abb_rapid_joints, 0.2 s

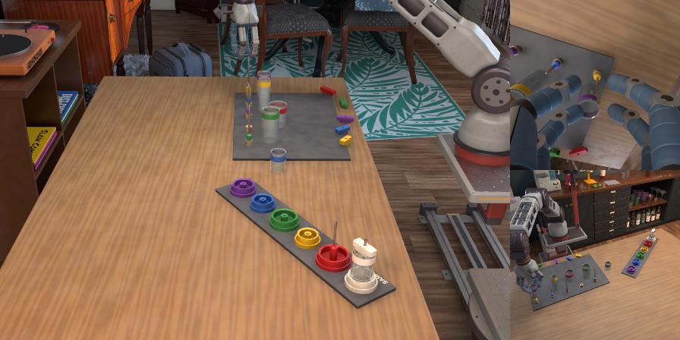R joints 23 47 52 0 80 48, 965 -277 151, 1 0 -100, 33 -94 0, 27, tips 18 -21 147, 18 22 147, -18 22 147, -18 -21 146. Torso joints 344. Base. Camera 943 1578 772, -1 -88 -48, -100 0 1
MoveAbsJ [22.7,47.2,52.0,0.1,80.5,47.9], vmax, fine, tool0;
g_MoveTo 26.9;
Set_thumb [18.4,-21.3,146.9];
Set_index [18.4,21.6,147.1];
Set_middle [-18.4,21.9,146.8];
Set_ring [-18.4,-21.5,146.5];
Set_torso [344.4];
Set_base [0.0,0.0,0.0];

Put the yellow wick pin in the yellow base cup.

MoveAbsJ [23.0,48.3,55.8,-0.1,75.3,47.9], vmax, fine, tool0;
g_MoveTo 27.0;
Set_thumb [18.4,-21.4,146.9];
Set_index [18.4,21.7,147.0];
Set_middle [-18.4,22.0,146.8];
Set_ring [-18.4,-21.3,146.7];
Set_base [0.0,0.2,0.0];
